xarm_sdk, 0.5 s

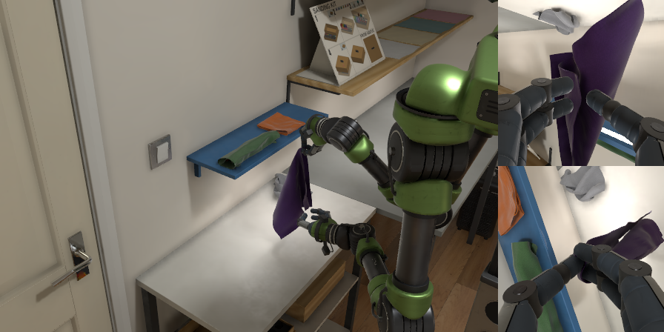R 554 -99 376, 54 -32 -78, -77 19 -61, 0, tips 0 -5 146, 12 2 147, -12 5 148. L 484 -42 175, 80 -55 -24, 56 83 -1, 12, tips 0 14 144, 12 -16 145, -12 -14 145. Camera -189 1071 1093, 55 -67 -50, -76 -64 1
right.set_servo_cartesian([554.0, -99.2, 376.4, -142.1, -8.1, -110.2])
right.set_gripper_position(0)
right.move_thumb(0.0, -5.2, 146.1)
right.move_index(11.5, 2.0, 147.5)
right.move_middle(-11.5, 5.2, 148.0)
left.set_servo_cartesian([483.9, -42.4, 174.8, -178.2, 76.2, 147.4])
left.set_gripper_position(79)
left.move_thumb(0.0, 13.9, 143.7)
left.move_index(11.5, -15.6, 145.0)
left.move_middle(-11.5, -14.3, 145.1)

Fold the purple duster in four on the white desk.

right.set_servo_cartesian([554.1, -99.3, 376.5, -142.2, -8.1, -110.2])
right.move_thumb(0.0, 7.6, 140.0)
right.move_index(11.5, -8.5, 142.5)
right.move_middle(-11.5, -6.1, 143.1)
left.set_servo_cartesian([505.1, -70.1, 173.4, -178.1, 76.2, 147.2])
left.set_gripper_position(145)
left.move_thumb(0.0, 19.9, 145.5)
left.move_index(11.5, -19.0, 146.3)
left.move_middle(-11.5, -18.8, 146.3)
